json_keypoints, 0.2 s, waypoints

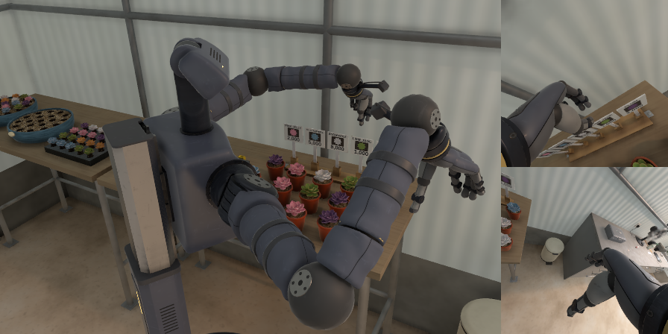R 364 -450 389, 0 0 -100, 100 0 0, 96, tips 15 -12 123, 21 106 124, 4 106 125, -13 107 122, -28 104 102. L 679 148 258, 8 5 -100, -84 -53 -10, 19, tips 15 -29 125, 24 -63 126, 7 -64 126, -10 -40 67, -21 -39 59. Base. Camera -246 -939 875, 36 79 -49, 89 -44 -6
{"right": {"points": [363.8, -450.4, 509.4, 305.8, -450.4, 389.4, 421.8, -450.4, 389.4], "thumb": [14.9, -12.1, 123.1], "index": [21.1, 105.7, 124.2], "middle": [4.0, 106.3, 125.3], "ring": [-12.5, 106.7, 121.6], "little": [-28.2, 104.4, 102.2]}, "left": {"points": [668.9, 142.2, 377.3, 662.1, 137.9, 256.0, 695.2, 158.5, 259.8], "thumb": [15.2, -29.3, 124.7], "index": [23.9, -62.5, 125.8], "middle": [6.7, -64.3, 125.5], "ring": [-9.8, -40.0, 66.5], "little": [-20.9, -38.7, 59.4]}, "base": [0.0, 0.0, 0.000]}

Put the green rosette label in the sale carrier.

{"right": {"points": [363.9, -450.6, 509.3, 305.9, -450.6, 389.3, 421.9, -450.6, 389.3], "thumb": [14.9, -12.0, 123.1]}, "left": {"points": [668.5, 143.3, 363.6, 663.8, 140.0, 242.5, 693.6, 158.2, 245.9], "thumb": [15.2, -33.1, 123.6], "index": [23.4, -60.3, 125.3], "middle": [6.4, -62.0, 125.0], "ring": [-9.8, -40.0, 66.3], "little": [-20.7, -38.7, 59.4]}, "base": [0.1, 0.0, 0.000]}
